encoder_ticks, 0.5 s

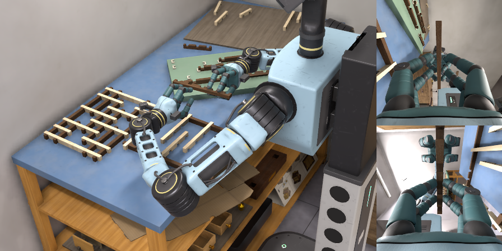R joints 11 50 -33 125 -51 42 -76, 357 -7 965, 2 100 1, -2 1 -100, 6, tips 19 -10 130, 19 12 131, -19 12 131, -19 -10 130. L joints 36 58 -52 107 -26 50 -93, 429 58 963, 0 -100 0, 1 0 100, 23, tips 19 20 130, 19 -19 131, -19 -20 131, -19 19 131. Torso joints 626. Base. Camera -421 1205 1911, 48 -64 -60, -83 -56 -6
2175,2618,1673,3469,1467,2530,1183,6,19,-10,130,19,12,131,-19,12,131,-19,-10,130,2457,2703,1457,3263,1755,2615,996,23,19,20,130,19,-19,131,-19,-20,131,-19,19,131,626,0,0,2048

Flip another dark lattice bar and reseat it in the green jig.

2249,2652,1658,3454,1449,2586,1241,0,19,1,125,19,-6,122,-19,-7,121,-19,7,122,2518,2748,1426,3299,1686,2602,1081,24,19,20,130,19,-19,131,-19,-20,131,-19,20,131,626,0,0,2048
